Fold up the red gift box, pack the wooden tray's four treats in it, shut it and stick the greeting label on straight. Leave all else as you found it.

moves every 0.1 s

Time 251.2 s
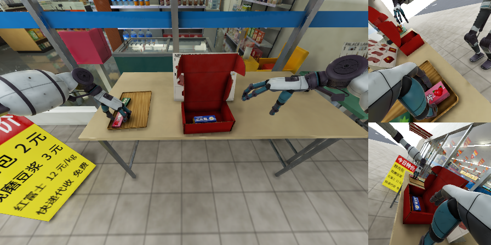C548 R583590356472595512414469540119t521486652i530629654m505630655e665547240 L402627374490600500401490504050t521476653i530407654m506405654e344549277 E500548

L502505500t500496499m500502500
Lt500497500i500502500m500502500
L500504500t500497500
Li500501500
Lt500496500m500501501
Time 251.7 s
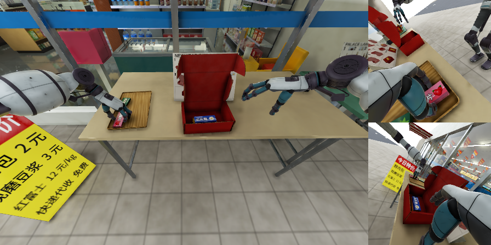C548 R583590356472595512414469540119t521486652i530629654m505630655e665547240 L403627374490600500401490504045t521474653i530409654m506407654e345549278 E500548

Li500501501
L499504500500500500500t500497500m500501500
L499503500500500499500t500499500i500501500m500500499
L498502501500500497500t500501500i500499500m500499500
L498503501500500494500i500498499m500498500
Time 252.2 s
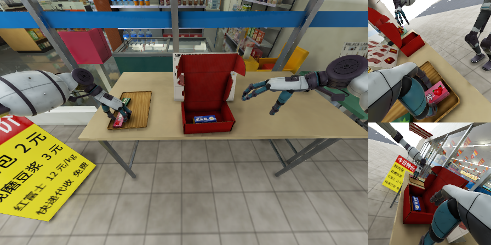C548 R583590356472595512414469540119t521486652i530629654m505630655e665547240 L403627374494600500400494505047t521475653i530409654m506407654e345550277 E500548

L497503501500500493500t500501499m500498500
L498503500500500495500t500501500i500498500m500498500
L499502500i500498501m500501500
Li500498501m500505501
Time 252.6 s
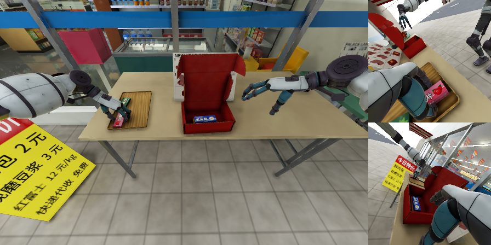C548 R583590356472595512414469540119t521486652i530629654m505630655e665547240 L402628374500600500400499505049t521477653i530407654m506407654e344552276 E500548

Lm500508501
Lt500498500i500500501m500499500
Lt501493500i500504500m500498500
Lt501488499i500507499m500499499
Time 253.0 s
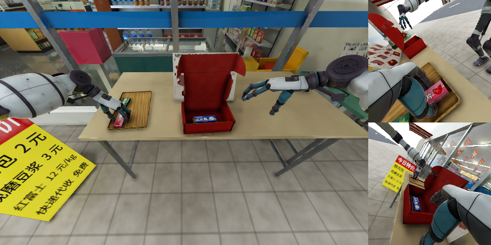C548 R583590356472595512414469540119t521486652i530629654m505630655e665547240 L403628374500600500400500505046t522474653i530407655m506408654e344552276 E500548

L499501500t501488498i500508498m500503499
L499495500i500510499m500504499
L499485500e498491499
L500470500e497486498
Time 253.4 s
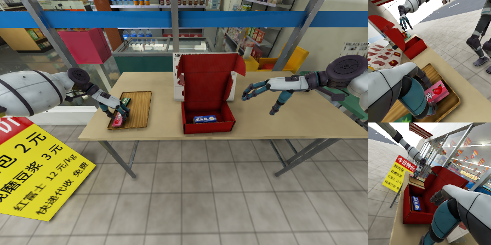C548 R583590356472595512414469540119t521486652i530629654m505630655e665547239 L402625374499600500400499505044t521473653i530409655m506409654e344550276 E500548

L501458500500499500500i499508499e496484497
L503451499500496500500e494484493
L507451498499491500500e493482491
L522462493500484500500
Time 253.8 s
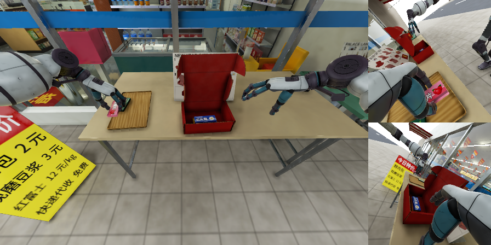C548 R583590356472595512414469540119t521486652i530629654m505630655e665547240 L404606374499600500400499498044t521473653i530409655m506410654e341543273 E500548

L539477487500477500500
L548490483500474500500
L551496482500474499500
L550500482501474499500e496493492
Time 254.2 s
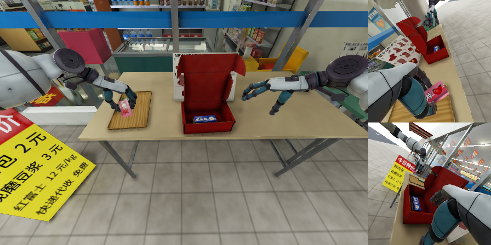C548 R583590356472595512414469540119t521486652i530629654m505630655e665547240 L425600366498600499409498458044t521473653i530409655m506410654e338540267 E500548

L548500484501475499500e499491498
L547500484501476499500
L546501484501477499500
L547500483501477500500e508508515
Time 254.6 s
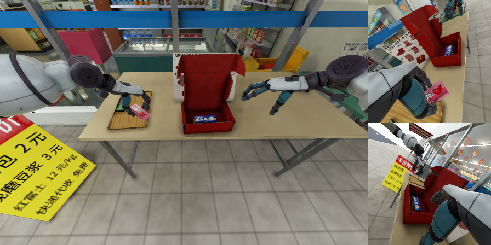C548 R583590356472595512414469540119t521486652i530629654m505630655e665547240 L442600360499600499427499432044t521473653i530409655m506410654e338537268 E500548

L549500483501476500500e514520523
L550501483501475500500e519521530
L551500484501474500500e528513540
L552500484501474501500e536509548
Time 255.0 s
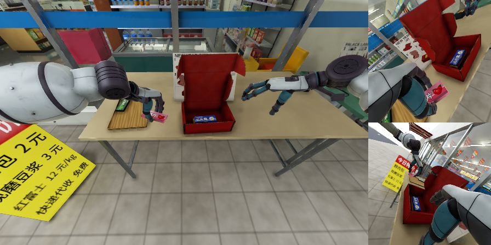C548 R583590356472595512414469540119t521486652i530629654m505630655e665547240 L463599353500600499457499410044t521473653i530409655m506410654e347544281 E500548

L554500486501474501500e546509555
L554500491501474501500e557508559
L555501497500474501500e567506560
L555500502500478501500e570497555
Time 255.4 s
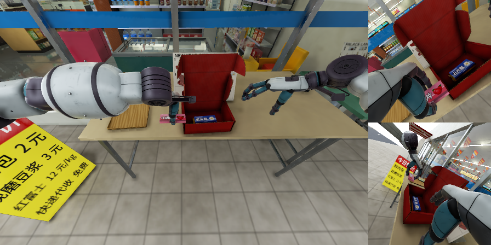C548 R583590356472595512414469540119t521486652i530629654m505630655e665547240 L489599349501600500500500400044t521473653i530409655m506410654e369547304 E500548

L555501505500487502500e565497545
L554501508500495502500e559500535
L553501512e554501528
L550501518e551500523
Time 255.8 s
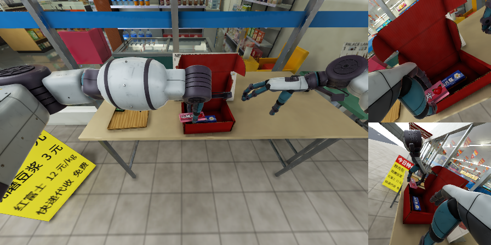C548 R583590356472595512414469540119t521486652i530629654m505630655e665547240 L512600353499600499508499400044t521473653i530409655m506410654e395547320 E500548

L546501526e546500518
L541501533e541500514
L537501539e537500511
L528502534e530500508
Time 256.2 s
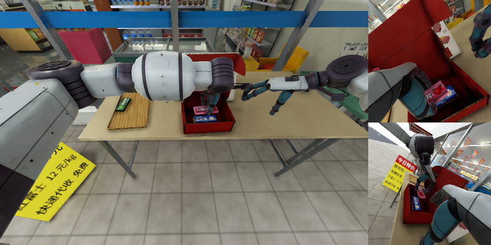C548 R583590356472595512414469540119t521486652i530629654m505630655e665547240 L527600365499600499508499400044t521473653i530409655m506410654e415546327 E500548

L513500518
L502500505
hold
L499500500501500499500
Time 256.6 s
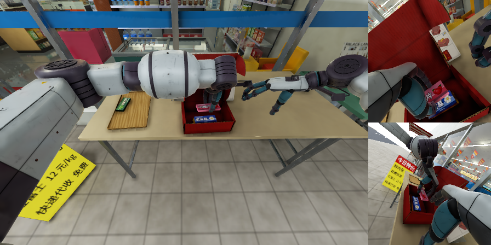C548 R583589356472595512414469540119t521486652i530629654m505630655e665547240 L531600370499600499508500400044t521473653i530409655m506410654e419546328 E500548

L500500500
hold
L500507501
L499522502
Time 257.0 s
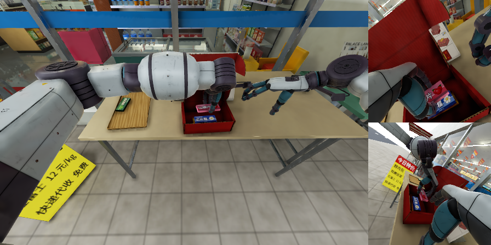C548 R583590356472595512414469540119t521486652i530629654m505630655e665547240 L531603370500600500508500400044t521473653i530409655m506410654e418547328 E500548

L498535503e500517498
L498539503e499519497
L499534502e500517497
L500525501e500512498
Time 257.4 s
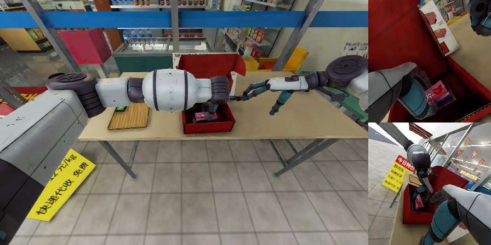C548 R583590356472595512414469540119t521486652i530629654m505630655e665547239 L530618371499600500508500400044t521473653i530409655m506410654e418555326 E500548

L500515500
L500509499
L500505500t500494499i500505499m500501500
Lt500499500i500501500m500501500
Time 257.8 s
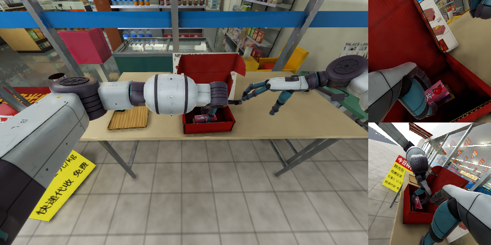C548 R583590356472595512414469540119t521486652i530629654m505630655e665547240 L531622372500600500508500400044t521473653i530409655m506410654e418557326 E500548

Lt500501500i500499500m500499500
hold
Li500499500m500498500
Lt500501500i500498500m500498500
Lt500504500i500495500m500495500
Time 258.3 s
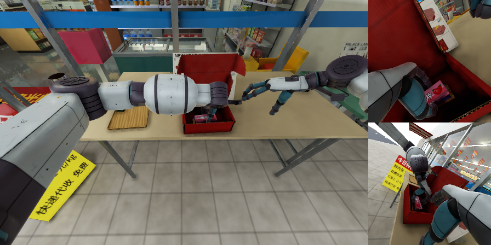C548 R583590356472595512414469540119t521486652i530629654m505630655e665547240 L531622372500600500508500400049t521476653i530406655m506407654e418558326 E500548

Lt500507500
Lt500505500
hold
L500490499m500499500
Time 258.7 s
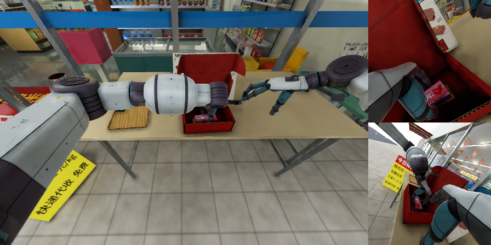C548 R583590356472595512414469540119t521486652i530629654m505630655e665547240 L530621372500600500508500400058t521481653i530402655m506403654e418557326 E500548

L500470496
L501455490e497477503
L502455478e499475503
L503462467e502479503
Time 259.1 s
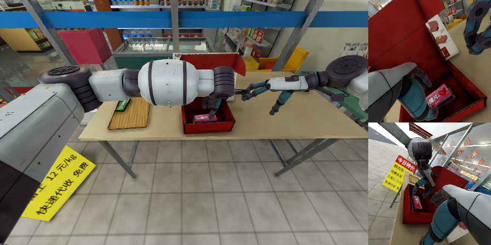C548 R583590356472595512414469540119t521486652i530629654m505630655e665547240 L531604365500600500508500400058t521481653i530402655m506403654e417550327 E500548

L504470459e503486502
L494481462t500501500m500499500e494493499
L472491477e473496493
L452500489e454499487
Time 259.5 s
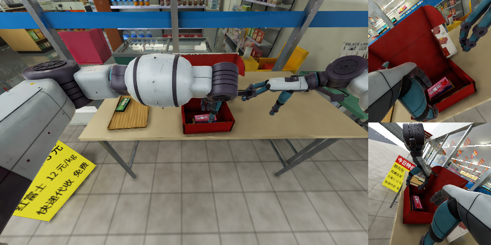C548 R583590356472595512414469540119t521486652i530629654m505630655e665547240 L523597352500600501508501400059t521482653i530402655m506402654e412546326 E500548

L445503493e446501482
L445503493499503500500e443499477
L447502493499509501500e440497472
L448502494499514501500e435497465
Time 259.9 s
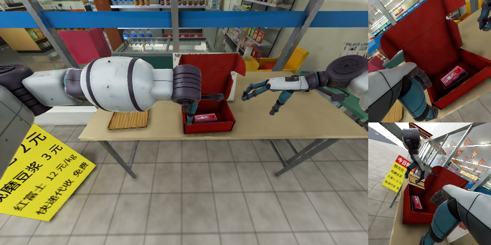C548 R583590356472595512414469540119t521486652i530629654m505630655e665547239 L503598350500600501501501400060t521482653i530402655m506402654e388545317 E500548

L447502498499518500500e434497457
L447501505499520500500e437495453
L448501513499520499500e442494451
L451500521499520499500
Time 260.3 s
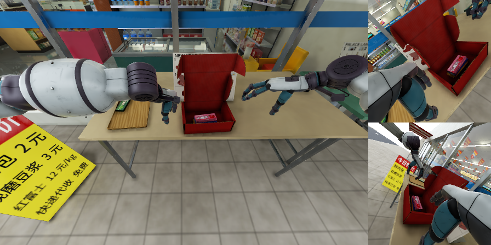C548 R583590356472595512414469540119t521486652i530629654m505630655e665547240 L478598353499600500470500405060t521482653i530402655m506402654e362543298 E500548

L455499528499520499500
L457499532500520499500
L458499535500520499500
L458499535500520499500e485494481
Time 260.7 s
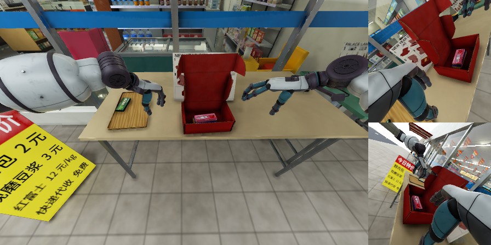C548 R583590356472595512414469540119t521486652i530629654m505630655e665547240 L460598366499600500442499418060t521482653i530402655m506402654e349542284 E500548

L458498535500520499500
L458498535500520499500
L459498535500520499500
L459499535500520500500
